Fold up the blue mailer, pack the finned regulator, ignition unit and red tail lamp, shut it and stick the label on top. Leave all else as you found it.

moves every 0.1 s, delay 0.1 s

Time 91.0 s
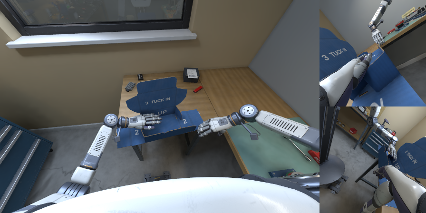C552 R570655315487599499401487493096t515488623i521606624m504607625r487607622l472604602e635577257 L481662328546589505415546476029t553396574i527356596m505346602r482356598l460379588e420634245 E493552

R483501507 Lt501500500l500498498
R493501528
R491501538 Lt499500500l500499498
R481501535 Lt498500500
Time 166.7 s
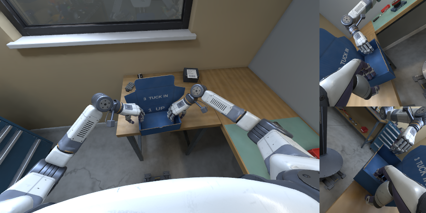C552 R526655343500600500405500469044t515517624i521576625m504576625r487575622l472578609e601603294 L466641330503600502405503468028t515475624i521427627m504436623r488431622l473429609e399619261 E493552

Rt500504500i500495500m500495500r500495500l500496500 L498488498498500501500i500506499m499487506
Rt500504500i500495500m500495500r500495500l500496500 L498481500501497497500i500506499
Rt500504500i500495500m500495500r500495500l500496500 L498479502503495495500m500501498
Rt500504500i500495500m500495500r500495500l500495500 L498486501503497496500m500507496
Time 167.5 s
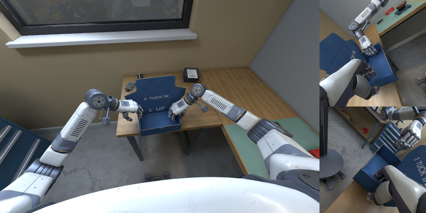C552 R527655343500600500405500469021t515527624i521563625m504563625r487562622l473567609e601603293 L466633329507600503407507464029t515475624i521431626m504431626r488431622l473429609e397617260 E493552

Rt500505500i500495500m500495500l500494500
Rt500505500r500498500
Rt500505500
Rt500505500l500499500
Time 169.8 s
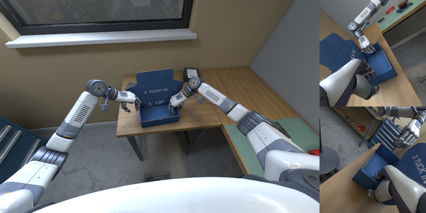C552 R525654359500600499404500473006t515534624i521555625m504555625r487553622l473552610e592601301 L460632345507600502405507468028t515475624i521432626m504432625r488431622l473429609e400613270 E493552

R497500540501503499500e467488523 L488499540501503500500
R497501541500503500500e462485525 L487500541501503500500
R496500542500503500500i500497499 L487499542501503500500
R497500531500503500500 L490499532500502500500
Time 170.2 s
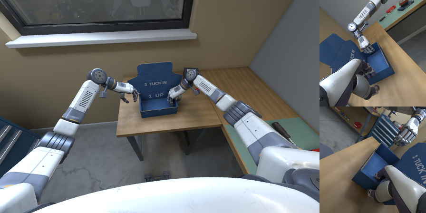C552 R524654375500600499403500477006t515534624i521555625m504555625r487553622l473552610e578596311 L455632362507600502404507473028t515475624i521432626m504432625r488431622l473429609e405606283 E493552

R499500515 L495500515500501501500
R501501503501501499500
hold
R501500499
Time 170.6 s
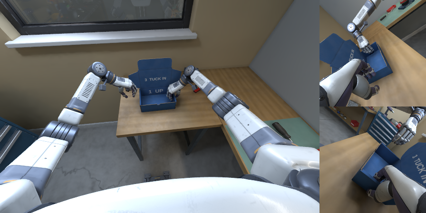C552 R523654383500600499402500480006t515534624i521555626m504555625r487553622l473552610e568591316 L453632370507600501403507475028t515475624i521432626m504432625r488431622l473429609e409601289 E493552

hold
hold
hold
Rm500499499
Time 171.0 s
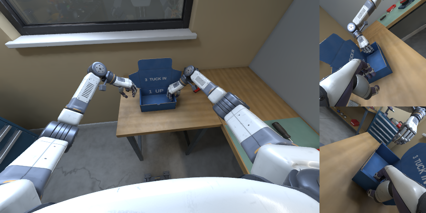C552 R523654383500600500402500480006t515534624i521555626m504555625r487553622l473552610e569591316 L453632370507600502403507475028t515475624i521432626m504432625r488431622l473429609e409601288 E493552

Rt500503499i500498499
Rt500499500i500501500m500501500r500501500
Rt500498500i500502500m500503500r500503500l500503500
Rt500496500i500504500m500505500r500505500l500505500
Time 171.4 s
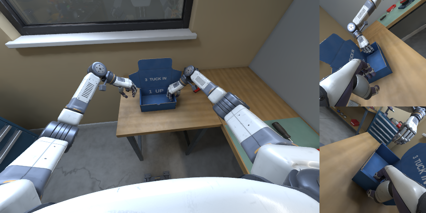C552 R523654383500600500402500480008t515532624i521556626m504555625r487554622l473552610e569591316 L452632370507600502403507475028t515475624i521432626m504432625r488431622l473429609e409601289 E493552

Rt500489500i500514500m500513500r500513500l500518500
Rt500481500i500521500m500516500r500524500l500525500
Rt500486500i500518500m500516500
Rm500512500l500512499
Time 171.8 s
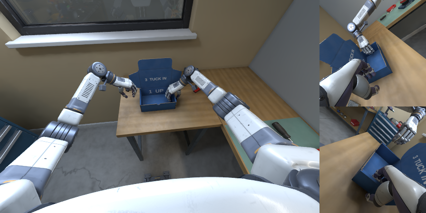C552 R523654383500600500402500480039t515518624i521574626m504571625r487573622l473575610e569592316 L452632370507600502403507475028t515475624i521432626m504432625r488431622l473429609e409601289 E493552

hold
hold
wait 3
R500499500
R500488500
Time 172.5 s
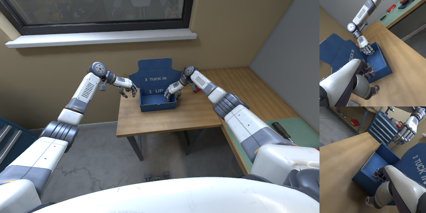C552 R523654383500600500402500480051t515514624i521579626m504580625r487580622l472582609e569592316 L452632370507600502403507475028t515475624i521432626m504432625r488431622l473429609e409601289 E493552

R500471500
R501457500500501500500
R502453499500502500500
R507462498500506501500
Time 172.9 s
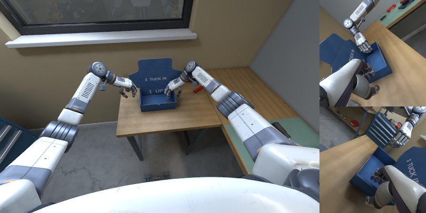C552 R523645383500600500402500480051t515514624i521579626m504580625r487580622l472582609e573590316 L453632370507600502403507475028t515475624i521432626m504432625r488431622l473429609e409601289 E493552

R513476497500513503500
R519489495499518504500e537506483
R521492494500519504500
R521491493500519504500
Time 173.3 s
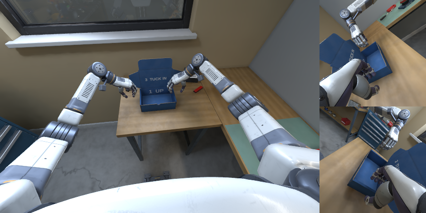C552 R527633382498600500400498496051t515514624i521579626m504580625r487580622l472582609e585589312 L453632370507600502403507475028t515475624i521432626m504432625r488431622l473429609e409601289 E493552

R520491493500519504500
R520492494500519504500
R519492494500518504500
R515494496500514503500
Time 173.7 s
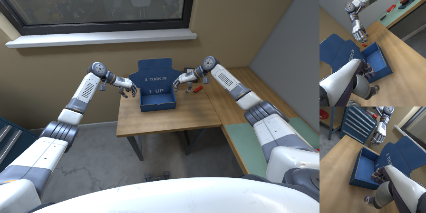C552 R535630380493600502403492522051t515514624i521579626m504580625r487580622l472582609e598592304 L452632370507600502403507475028t515475624i521432626m504432625r488431622l473429609e409601289 E493552

R508497498500507501500
hold
R499500500
hold
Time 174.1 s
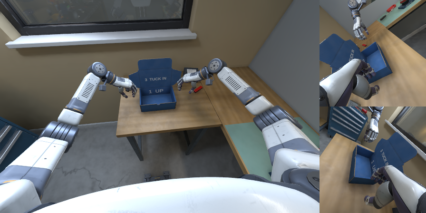C552 R539628378491600503407490534051t515514624i521579626m504580625r487580622l472582609e603592300 L452632370507600502403507475028t515475624i521432626m504432625r488431622l473429609e409601289 E493552

hold
R499500500 L499499500 B500500499
R497500500 L497500499 B501500497
R494500500500499500500 L494500497500499500500 B501500496
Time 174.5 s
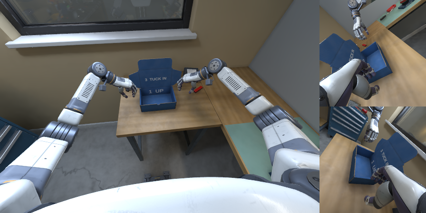C552 R539628378491600503406490534051t515514624i521579626m504580625r487580622l472582609e603592300 L452632370507600502403507475028t515475624i521432626m504432625r488431622l473429609e409601289 E493552

R493500500500498500500 L493501496 B502500494
R491500500 L491500494500498500500 B502500492
R489500499500498500500 L490500493500498500500 B503500490
R487500499500498500500 L489500492500497500500 B504500489
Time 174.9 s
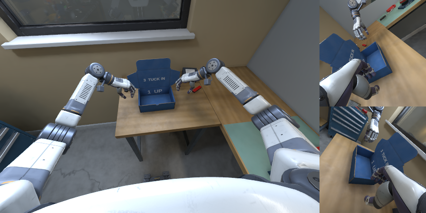C552 R537628378491600503406490532051t515514624i521579626m504580625r487580622l472582609e602592301 L450632368507600502404507473028t515475624i521432626m504432625r488431622l473429609e407602287 E493552

R486500499500497500500 L487500491 B505500487
R484500499500497500500 L485500490500497500500 B505500485
R483501498500496500500 L484500489500497500500 B505500484
R481500497500496500500 L483500487500496500500 B505501483
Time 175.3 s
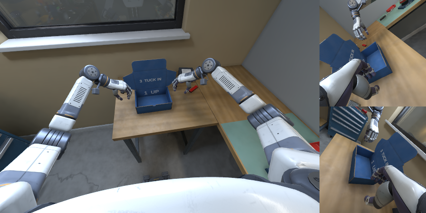C552 R531628378490600503405490529051t515514624i521579626m504580625r487580622l472582609e599593302 L445632364506600502405507470028t515475624i521432626m504432625r488431622l473429609e402604282 E493552

R480500497500496500500 L482500485500496500500 B506501482
R477500497500496500500 L480500484500496499500 B506500480
R478500497500496500500 L481500484500496499500 B507500479
R477500497500496501500 L480500484500495500500 B507501478
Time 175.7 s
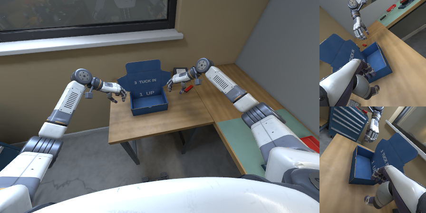C552 R523628377490600502403490524051t515514624i521579626m504580625r487580622l472582609e595594305 L438632359507600503407507465028t515475624i521432626m504432625r488431622l473429609e397606276 E493552

R476500496500496500500 L479501482500495501500 B507501477
R474500495500495500500 L478501481499495500500 B507501476
R475500494500495500500 L479500479499495500500 B508501476
R475500494500495500500 L479499479500495500500 B508501475
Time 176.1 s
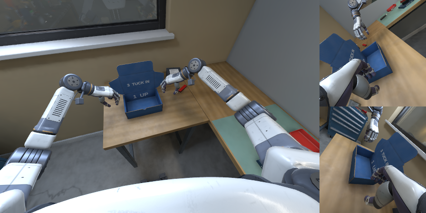C552 R513628375490599502402490518051t515514624i521579626m504580625r487580622l472582609e589594308 L429632352506600503409507458028t515475624i521432626m504432625r488431622l473429609e390607266 E493552

R475501494500495500500e487498507 L479500479500495500500 B508502475
R475500493500495500500 L479500478500495500500 B507502475
R474499492500494500500 L479500477500495500500 B508501475
R474500492500494500500 L481501477500495500500 B508502474
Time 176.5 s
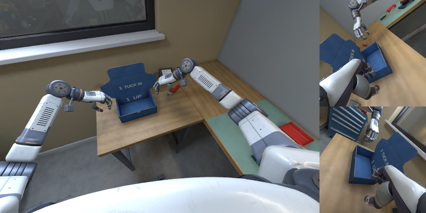C552 R503628372490599501401490511051t515514624i521579626m504580625r487580622l472582609e583594310 L421632343506600504413507452028t515475624i521432626m504432625r488431622l473429609e383607255 E493552

R475500493500495500500 L482500477500495500500 B508503473
R476501493500495500500 L481501478500495499500 B507502474
R476500491500495500500 L481500477500495500500 B507502475
R477500490500495500500 L484500477499495500500 B507502476
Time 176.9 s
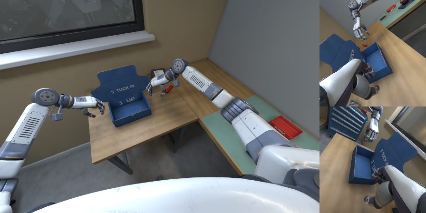C552 R493628369490600500401490503051t515514624i521579626m504580625r487580622l472582609e576594312 L413632334506600504416507446028t515475624i521432626m504432625r488431622l473429609e378605243 E493552

R478499491500495500500 L484500477499495500500 B507502476
R479500492500495500500 L485500479500495500500 B506503477
R479500492500495500500 L486500479500495500500 B506503477
R479500491500496500500 L487500479500496500500 B506502478
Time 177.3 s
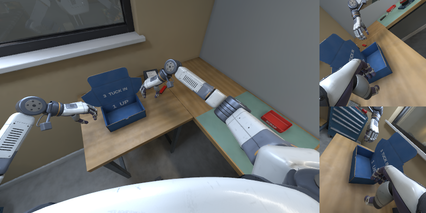C552 R484628365490599499401490496051t515514624i521579626m504580625r487580622l472582609e570595314 L406632325505600504420507440028t515475624i521432626m504432625r488431622l473429609e373602232 E493552

R482500491500496500500 L488500480500496500500 B506502479
R484501492500496500500 L489500482500496500500 B505502481
R484500493500496500500 L490500483500496500500 B505502482
R484500493500497500500 L491500483500497500500 B504502483
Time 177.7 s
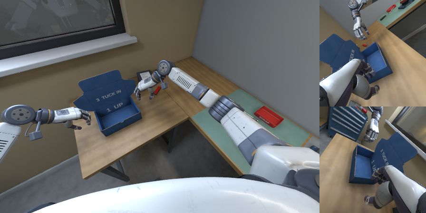C552 R476628362490599499401490490051t515514624i521579626m504580625r487580622l472582609e564595315 L402632317505600505424507435028t515475624i521432626m504432625r488431622l473429609e371598221 E493552

R486499493500497500500 L492500485500497500500 B504502484
R488500493500497500500 L493500486500497500500 B504502486
R490500494500497500500 L494500488 B503502487
R491500495500498500500 L495500490499498500500 B503502489
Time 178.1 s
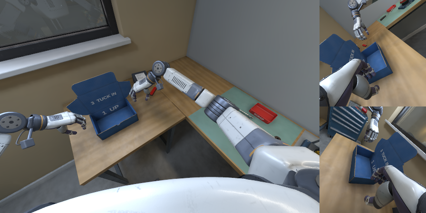C552 R471628359490600498402490486051t515514624i521579626m504580625r487580622l472582609e560595315 L398632311505600505427507432028t515475624i521432626m504432625r488431622l473429609e371597214 E493552

R492499496500498500500 L495501491499498500500 B502501491
R494500497 L496500492500498500500 B502501493
R495501497500499500500 L497500494 B501501494
R497500497 L498500496 B501501496
